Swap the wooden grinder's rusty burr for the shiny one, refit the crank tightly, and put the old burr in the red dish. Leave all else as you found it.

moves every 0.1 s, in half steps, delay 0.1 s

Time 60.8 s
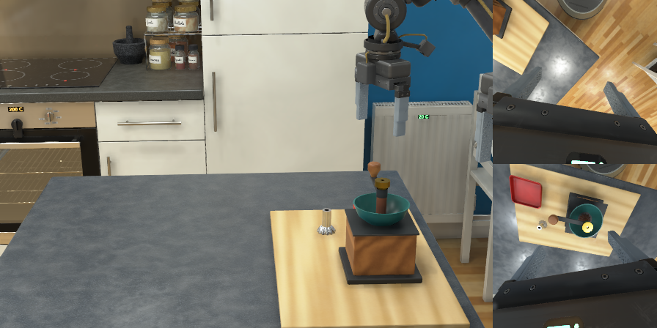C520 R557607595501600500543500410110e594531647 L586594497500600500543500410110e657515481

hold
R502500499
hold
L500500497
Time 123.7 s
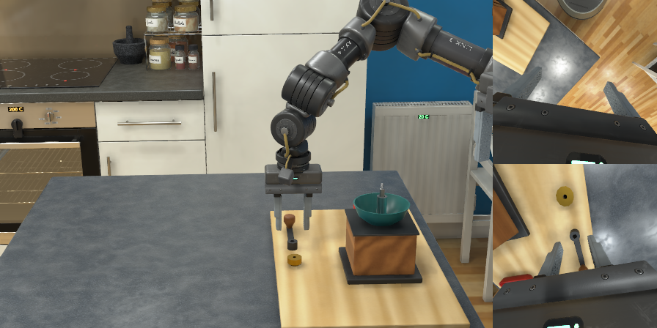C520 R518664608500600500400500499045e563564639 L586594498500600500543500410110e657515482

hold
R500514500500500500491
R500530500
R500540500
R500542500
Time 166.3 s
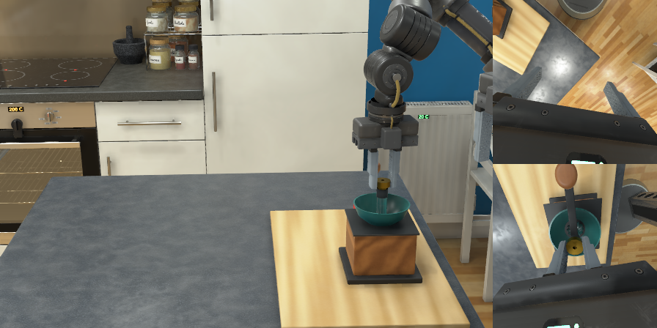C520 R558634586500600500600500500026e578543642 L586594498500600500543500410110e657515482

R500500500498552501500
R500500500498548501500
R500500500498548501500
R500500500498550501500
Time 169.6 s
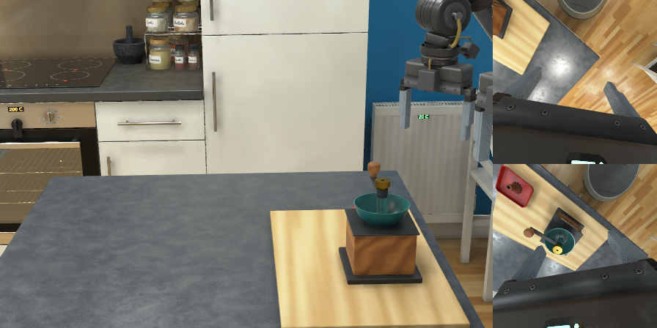C520 R581608587500600500576500435110e597531650 L586594498500600500543500410110e657515482

hold
hold
hold
hold
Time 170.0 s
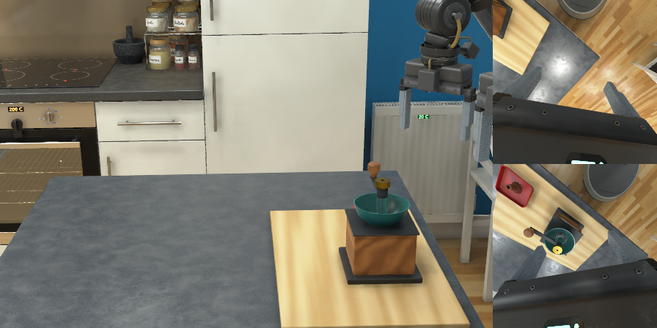C520 R581608586500600500576500435110e597531650 L586594498500600500543500410110e657515482

done
